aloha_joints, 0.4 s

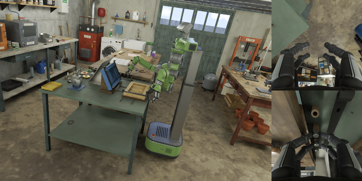R joints 3 7 40 64 148 103 56, 652 -219 62, 42 -1 -91, 1 100 0, 21, tips 18 -18 146, 18 18 146, -18 18 146, -18 -18 146. L joints 75 -3 37 103 129 150 9, 241 619 159, 27 33 -90, -76 65 1, 40, tips 19 28 146, 18 -28 146, -18 -28 146, -18 28 146. Torso joints 687. Base. Camera 160 2053 833, 14 -91 -39, -97 -21 14
[1.306, -0.045, 0.643, 1.800, 2.251, 2.623, 0.164, 0.32, 0.019, 0.028, 0.146, 0.018, -0.028, 0.146, -0.018, -0.028, 0.146, -0.018, 0.028, 0.146, 0.045, 0.120, 0.696, 1.112, 2.589, 1.804, 0.974, 0.16, 0.018, -0.018, 0.146, 0.018, 0.018, 0.146, -0.018, 0.018, 0.146, -0.018, -0.018, 0.146, 0.687, 0.000, 0.000, 0.000]

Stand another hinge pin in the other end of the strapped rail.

[1.306, -0.044, 0.643, 1.801, 2.251, 2.623, 0.164, 0.31, 0.019, 0.028, 0.146, 0.018, -0.027, 0.147, -0.018, -0.027, 0.147, -0.018, 0.028, 0.146, 0.045, 0.122, 0.692, 1.111, 2.592, 1.798, 0.976, 0.09, 0.018, -0.014, 0.146, 0.018, 0.014, 0.146, -0.018, 0.014, 0.146, -0.018, -0.013, 0.146, 0.687, 0.000, 0.000, 0.000]
